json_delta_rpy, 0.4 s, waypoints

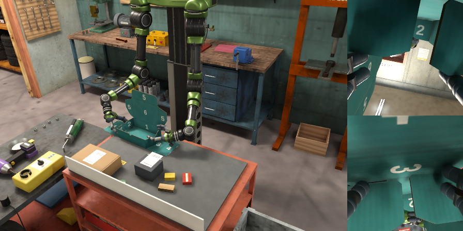R 482 -122 853, -15 75 -65, -99 -13 8, 87, tips 0 -53 146, 12 52 146, -12 51 147. L 477 154 915, -2 -99 -10, 99 -1 -11, 84, tips 0 50 145, 12 -52 146, -12 -51 146. Base. Camera 1650 1180 1968, -69 -51 -52, -57 82 -4

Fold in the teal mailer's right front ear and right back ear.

{"right": {"position": {"x": -1.4, "y": 0.3, "z": -8.8}, "rotation": {"roll": -0.6, "pitch": 1.0, "yaw": -0.1}, "grip": 0.74, "thumb": {"thumb_x": 0.0, "thumb_y": -4.8, "thumb_z": 0.0}, "index": {"index_x": 0.0, "index_y": 2.6, "index_z": 0.2}, "middle": {"middle_x": 0.0, "middle_y": 0.4, "middle_z": 0.0}}, "left": {"position": {"x": 1.3, "y": -1.3, "z": -9.0}, "rotation": {"roll": 0.2, "pitch": 1.1, "yaw": -0.1}, "grip": 0.31, "thumb": {"thumb_x": 0.0, "thumb_y": -31.1, "thumb_z": -4.9}, "index": {"index_x": 0.0, "index_y": 25.0, "index_z": -1.9}, "middle": {"middle_x": 0.0, "middle_y": 22.9, "middle_z": -1.8}}, "base": {"forward": 0.1, "left": 0.2, "turn_left": 0.0}}
